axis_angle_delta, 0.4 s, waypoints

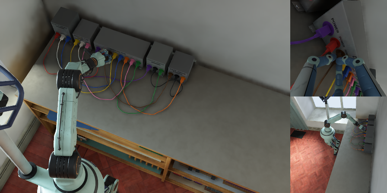R 719 158 877, 81 -14 -56, 24 -80 55, 5, tips 0 -15 145, 0 1 138, -13 9 146. Base. Camera -199 -447 2512, 40 15 -90, 36 -93 0

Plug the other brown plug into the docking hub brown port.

position: 1.3 -0.1 -0.1; rotation: 0.34 -0.93 0.16 0.2; gripper: 2.0; thumb: 0.0 2.6 -1.6; index: -1.7 -1.1 -1.5; middle: 3.2 -2.0 -2.7
base: 0.0 0.0 0.0
